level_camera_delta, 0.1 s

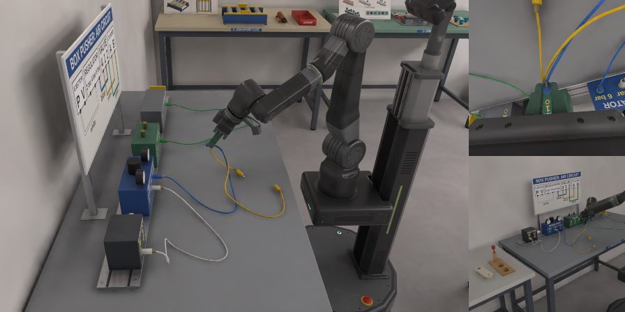R -54 676 1160, -51 85 15, -28 0 -96, 13. Base. Camera 791, 1 53 85, 100 -3 0

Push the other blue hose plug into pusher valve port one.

R466514530501483502488 B500500500
